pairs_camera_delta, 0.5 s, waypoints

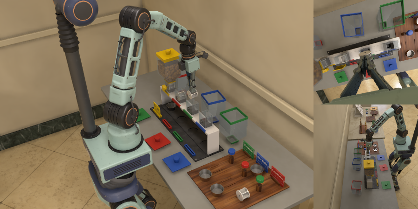R 176 -80 1703, 16 79 59, 44 48 -76, 1. Base. Camera 1945, -8 -82 -57

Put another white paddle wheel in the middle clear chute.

position x=+0 y=+13 z=+10 rotation rx=+0.5 ry=-0.2 rz=-0.2 grip=-1 | base forward=+0 left=+0 turn_left=+0.0
